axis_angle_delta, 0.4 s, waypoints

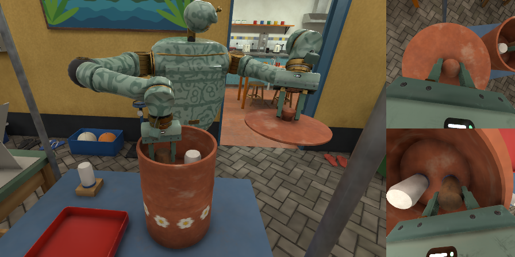R 523 -214 271, 0 0 -100, -7 -100 0, 51. L 613 140 424, 37 -32 -87, -65 -76 0, 37. Base. Camera 1029 -272 628, -86 26 -44, 28 96 2

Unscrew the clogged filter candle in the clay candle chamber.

right position: 0.0 -0.1 0.0; rotation: 0.00 0.00 1.00 51.3; gripper: 4.1
left position: 0.0 0.0 0.2; rotation: 0.20 -0.96 -0.20 0.8; gripper: 2.7
base: 0.0 0.0 0.0
